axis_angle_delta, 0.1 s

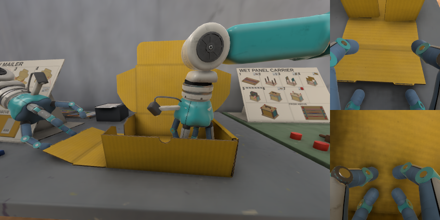R 421 -61 17, 16 3 -99, 83 -55 11, 28, tips 0 -20 122, 22 0 123, 0 22 123, -21 0 122. L 449 265 54, -5 -82 -57, -73 -37 58, 86, tips 0 50 123, 49 0 123, 0 -50 123, -49 0 123. Base. Head 0 12. Camera 171 0 164, 98 0 -21, 0 -100 0

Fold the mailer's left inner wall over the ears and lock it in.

right position: 0.1 -0.1 -0.6; rotation: -0.81 -0.09 -0.58 0.3; gripper: 3.1; thumb: 0.0 -0.2 0.2; index: 0.0 0.0 0.0; middle: 0.0 0.0 0.0; ring: -0.1 0.0 0.1
left position: -0.1 0.0 -0.6; rotation: -0.99 0.10 0.00 0.8; gripper: 8.6; thumb: 0.0 0.0 0.0; index: 0.1 0.0 0.0; middle: 0.0 0.0 0.0; ring: 0.0 0.0 0.0
base: 0.0 0.0 0.0
